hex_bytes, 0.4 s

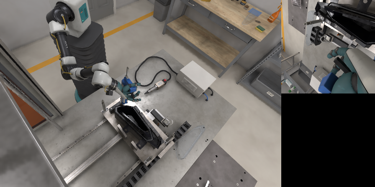R 72 731 451, 95 -1 32, 14 92 -38, 65, tips 14 11 125, 29 110 120, 3 73 123, -11 44 111, -30 63 110. Base. Camera 1182, 10 86 50, 99 -11 0

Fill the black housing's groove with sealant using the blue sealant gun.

8027FE8048008008007C8800800800800800800800800800800800800800800800800800800
